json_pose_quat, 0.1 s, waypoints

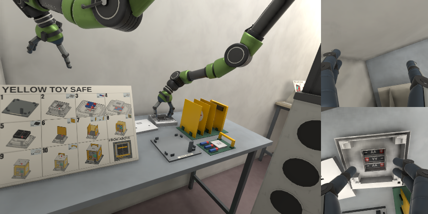R 560 -59 42, 0 0 -100, -29 -96 0, 73, tips 0 -46 146, 12 44 147, -12 44 147. L 702 479 339, 59 -2 -81, -50 -80 -35, 126, tips 0 75 145, 12 -74 147, -12 -74 147. Base. Camera -138 570 410, 72 -62 -32, -62 -78 11
{"right": {"position": [0.560, -0.059, 0.042], "rotation": [0.000, -0.989, 0.145, -0.001], "gripper": 0.073, "thumb": [0.000, -0.046, 0.146], "index": [0.012, 0.044, 0.147], "middle": [-0.012, 0.044, 0.147]}, "left": {"position": [0.702, 0.479, 0.339], "rotation": [0.092, -0.899, 0.307, -0.298], "gripper": 0.126, "thumb": [0.000, 0.075, 0.145], "index": [0.012, -0.074, 0.147], "middle": [-0.012, -0.074, 0.147]}, "base": [0.000, 0.000, 0.000]}

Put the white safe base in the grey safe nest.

{"right": {"position": [0.560, -0.059, 0.025], "gripper": 0.064, "thumb": [0.000, -0.041, 0.146], "index": [0.012, 0.040, 0.147], "middle": [-0.012, 0.040, 0.147]}, "left": {"position": [0.702, 0.480, 0.338], "rotation": [0.092, -0.900, 0.307, -0.295]}, "base": [-0.001, -0.001, 0.000]}
